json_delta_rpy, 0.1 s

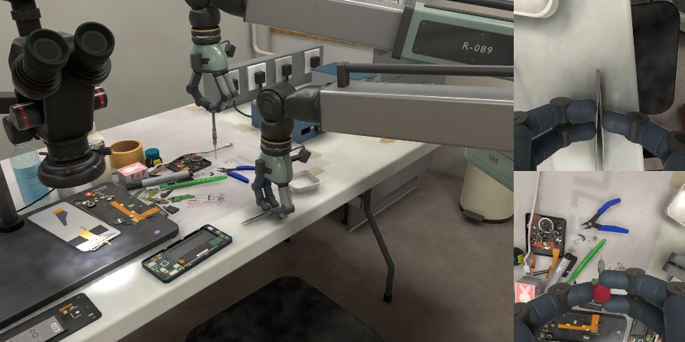R 624 -514 179, 0 0 -100, -70 71 0, 3, tips 0 -12 130, 12 8 131, -12 9 130. L 532 -343 3, 4 -4 -100, -30 95 -5, 3, tips 0 11 129, 12 -10 130, -12 -10 130. Camera 711 415 509, -17 -87 -46, -98 21 -3

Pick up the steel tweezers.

{"right": {"grip": 0.00}, "left": {"position": {"x": 0.1, "y": 0.1, "z": 7.0}, "grip": 0.01}}
